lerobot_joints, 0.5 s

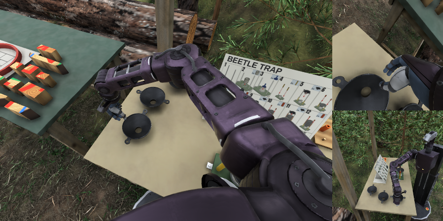R joints 81 9 -109 71 85 -62 20, 491 25 74, -36 -36 -86, 61 61 -51, 24, tips 13 21 105, 20 57 105, 5 57 105, -8 34 55, -18 33 50. Torso joints 665. Base. Camera 117 -27 633, 51 -20 -84, -37 -93 0
{"j1.pos": 80.7, "j2.pos": 8.9, "j3.pos": -109.2, "j4.pos": 71.2, "j5.pos": 85.2, "j6.pos": -61.8, "j7.pos": 20.4, "grip.pos": 29, "thumb_x.pos": 12.8, "thumb_y.pos": 21.0, "thumb_z.pos": 104.6, "index_x.pos": 20.0, "index_y.pos": 57.2, "index_z.pos": 105.2, "middle_x.pos": 5.3, "middle_y.pos": 57.3, "middle_z.pos": 105.4, "ring_x.pos": -8.0, "ring_y.pos": 34.2, "ring_z.pos": 55.2, "little_x.pos": -18.2, "little_y.pos": 32.6, "little_z.pos": 50.0, "t1.pos": 665.3, "forward.pos": 0.0, "left.pos": 0.0, "turn_left.pos": 0.0}

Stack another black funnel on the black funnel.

{"j1.pos": 78.3, "j2.pos": 10.7, "j3.pos": -110.4, "j4.pos": 73.1, "j5.pos": 82.2, "j6.pos": -59.4, "j7.pos": 21.8, "grip.pos": 9, "thumb_x.pos": 12.9, "thumb_y.pos": 29.5, "thumb_z.pos": 104.6, "index_x.pos": 20.0, "index_y.pos": 47.8, "index_z.pos": 105.3, "middle_x.pos": 5.3, "middle_y.pos": 46.9, "middle_z.pos": 105.5, "ring_x.pos": -8.0, "ring_y.pos": 34.3, "ring_z.pos": 55.2, "little_x.pos": -18.1, "little_y.pos": 32.6, "little_z.pos": 50.1, "t1.pos": 665.4, "forward.pos": -0.1, "left.pos": 0.1, "turn_left.pos": 0.0}
